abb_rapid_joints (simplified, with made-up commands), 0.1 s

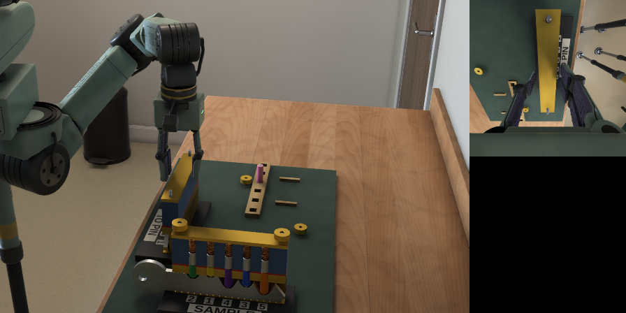R joints -59 116 55 122 49 102 23, 527 -72 155, 0 1 -100, -99 15 0, 45. Torso joints 570. Base. Camera 616 -1220 744, 1 90 -44, 100 0 2
MoveAbsJ [-59.1,116.1,55.3,121.6,49.3,102.4,23.3], v10, fine, tool0;
g_MoveTo 44.7;
Set_torso [569.8];
Set_base [0.0,0.0,0.0];

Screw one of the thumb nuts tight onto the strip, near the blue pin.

MoveAbsJ [-59.1,116.3,54.9,121.1,48.9,102.7,23.5], v20, fine, tool0;
Set_base [-0.1,0.1,0.0];
